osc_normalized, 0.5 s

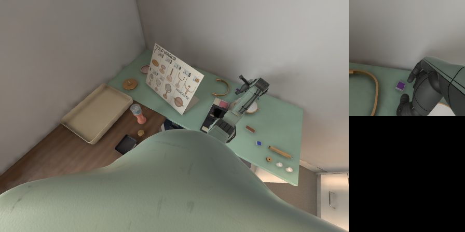R 754 -390 30, 22 23 -95, 74 -67 1, 21, tips 22 28 129, 23 84 131, 8 52 90, -13 48 80. Base. Camera 94 10 719, 47 7 -88, 15 -99 0

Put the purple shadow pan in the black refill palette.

[0.156, 0.006, -0.115, 0.017, 0.004, -0.010, 0.69, 0.001, 0.012, 0.001, 0.000, -0.020, 0.000, -0.006, 0.000, -0.001, -0.006, 0.000, -0.001, 0.000, 0.000, 0.000]
